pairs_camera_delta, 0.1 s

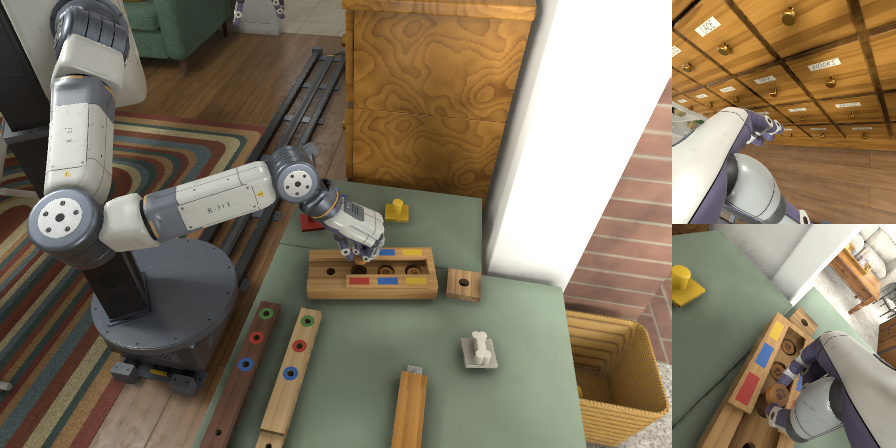R 44 55 858, 2 73 69, 100 -1 -2, 11, tips 15 29 124, 15 65 125, 7 45 63, -10 41 57, -22 41 51. L -195 -525 1203, 2 73 68, -92 28 -27, 96, tips 15 12 123, 21 -106 124, 4 -106 125, -13 -107 122, -28 -104 102. Camera 693, -2 -73 -68

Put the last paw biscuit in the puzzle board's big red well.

R: position x=-2 y=+5 z=-3 rotation rx=-0.1 ry=-0.1 rz=+0.2 grip=-11 thumb thumb_x=+1 thumb_y=+9 thumb_z=-2 index index_x=+1 index_y=-10 index_z=-3 middle middle_x=+0 middle_y=+0 middle_z=+0 ring ring_x=+0 ring_y=+0 ring_z=+0 little little_x=+1 little_y=-1 little_z=+0 | L: position x=+0 y=+0 z=+0
